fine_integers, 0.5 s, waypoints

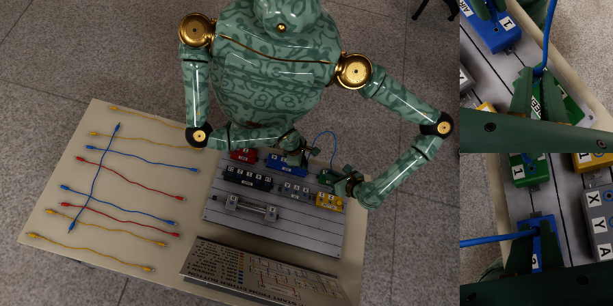R 214 225 907, 0 54 -84, 100 -1 -1, 10. L 228 328 905, -52 -46 -72, -65 76 -1, 10. Base. Camera 802 -28 2083, -43 -2 -90, -24 97 9
21363,22470,90702,-19145,-18814,-5477,1048,22757,32834,90451,8346,-22541,3482,1040,0,0,0

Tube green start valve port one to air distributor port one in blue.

21363,22470,89502,-19149,-18806,-5481,36,22757,32834,89251,8340,-22545,3480,0,16,56,-4
